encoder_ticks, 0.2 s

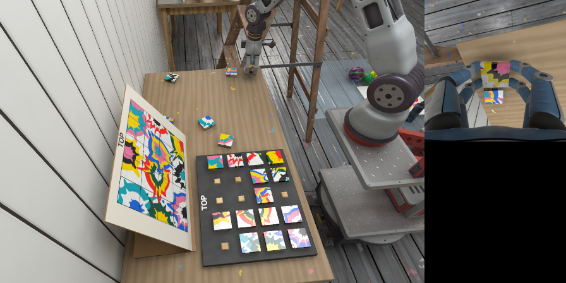R joints 51 36 107 0 37 -131, 635 -420 43, 0 -1 -100, 17 99 -1, 45, tips 18 -30 146, 18 31 147, -18 31 146, -18 -30 147. Torso joints 386. Camera 896 555 746, -5 -62 -78, -100 9 -1
2624,2453,3263,2047,2470,559,45,18,-30,146,18,31,147,-18,31,146,-18,-30,147,386

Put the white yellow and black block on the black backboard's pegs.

2592,2415,3290,2046,2481,632,31,18,-21,144,18,17,143,-18,17,143,-18,-17,143,386
